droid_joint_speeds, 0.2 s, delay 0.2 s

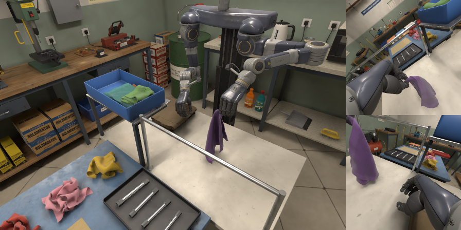R joints 24 -7 -56 110 1 -55 26, 393 62 137, 4 45 -89, 98 18 13, 29, tips 15 25 124, 21 69 125, 3 69 125, -12 69 121, -28 71 109. L joints 94 90 -94 121 69 -44 35, 439 317 297, 14 -11 -98, -99 2 -14, 0, tips 16 -38 125, 22 -54 127, 1 -50 126, -12 -47 121, -27 -49 109. Torso joints 657. Base. Camera 1131 719 845, -55 -60 -58, -71 70 -5

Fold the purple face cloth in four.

[0.00, -0.01, 0.00, 0.01, 0.00, 0.00, 0.00, 0.70, 0.000, 0.000, 0.000, 0.000, 0.000, 0.000, 0.000, 0.000, 0.000, 0.000, 0.000, 0.000, 0.000, 0.000, 0.000, -0.33, -0.11, 0.07, -0.10, -0.26, -0.17, 0.51, 1.00, 0.000, 0.000, 0.000, 0.000, 0.000, 0.000, 0.000, 0.000, 0.000, 0.000, 0.000, 0.000, 0.000, 0.000, 0.000, 0.000, 0.000, 0.000, 0.00]
